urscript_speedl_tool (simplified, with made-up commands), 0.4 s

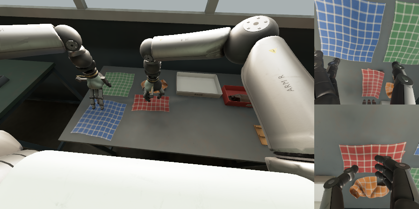R -20 518 401, 0 100 1, -100 0 0, 40, tips 0 -30 145, 23 28 146, 0 28 146, -23 28 146. L -304 479 392, 1 100 1, 9 -1 100, 126, tips 0 74 146, 23 -99 132, 0 -74 147, -23 -99 132. Base. Head 5 56. Camera 1443, 0 83 56, 100 0 0

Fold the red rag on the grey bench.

right: speedl(in_tool([-0.003, -0.015, -0.001, -0.02, 0.00, 0.02]), a=5)
right: rq_move(175)
right: set_thumb([0.000, 0.000, 0.000])
right: set_index([0.000, 0.000, 0.000])
right: set_middle([0.000, 0.000, 0.000])
right: set_ring([0.000, 0.000, 0.000])
left: speedl(in_tool([-0.033, 0.010, 0.019, 0.01, 0.00, 0.08]), a=5)
left: rq_move(32)
left: set_thumb([0.000, -0.035, 0.002])
left: set_index([0.000, 0.000, 0.000])
left: set_middle([0.000, 0.030, -0.001])
left: set_ring([0.000, 0.000, 0.000])
set_base([0.000, 0.000, 0.000])
set_head([0.00, 0.00])
